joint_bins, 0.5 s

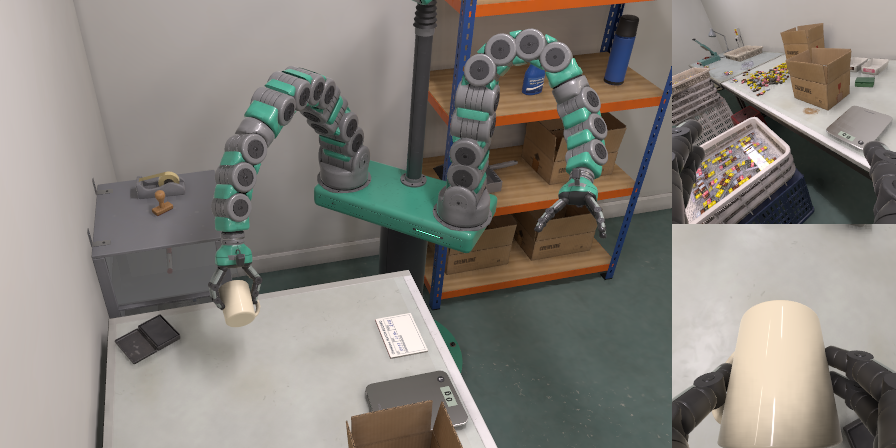R joints 3 13 -4 20 33 13 16, 786 -122 188, 43 27 -86, 77 -61 19, 69, tips 0 -47 146, 12 39 146, -12 40 147. L joints 95 0 13 36 61 18 -60, 327 570 368, 94 12 -31, 3 -96 -27, 126, tips 0 75 145, 12 -74 147, -12 -74 147. Camera 1740 716 1360, -70 -40 -60, -49 87 -1

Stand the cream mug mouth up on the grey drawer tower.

155 124 114 124 93 142 104 110 128 128 128 128 128 128 128 128 128 128 128 128 128 128 128 128 255 128 128 128 128 128 128 128 128 128
